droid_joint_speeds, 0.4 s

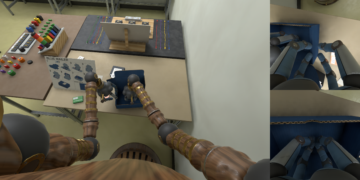R joints -31 21 -4 67 9 -84 -23, 571 137 22, -3 13 -99, 53 84 9, 0, tips 0 -10 179, 7 1 178, -2 10 180, -9 -1 179. L joints -21 0 37 100 22 -101 -44, 542 264 92, 8 -36 -93, -84 48 -26, 34, tips 0 26 179, 27 0 179, 0 -27 179, -27 0 179. Torso joints 571. Base. Camera 96 11 1019, 49 8 -87, 16 -99 0

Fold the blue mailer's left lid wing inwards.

[0.09, -0.09, 0.10, 0.05, 0.30, 0.13, -0.23, 1.00, 0.000, 0.003, 0.001, 0.000, 0.000, 0.000, 0.002, -0.003, -0.002, 0.001, 0.002, 0.001, 0.07, -0.12, 0.03, 0.32, 0.14, -0.03, 0.11, 0.61, 0.000, 0.047, 0.000, 0.055, 0.007, 0.000, 0.000, -0.045, -0.003, -0.046, 0.000, 0.000, 0.002, 0.000, 0.000, 0.000]
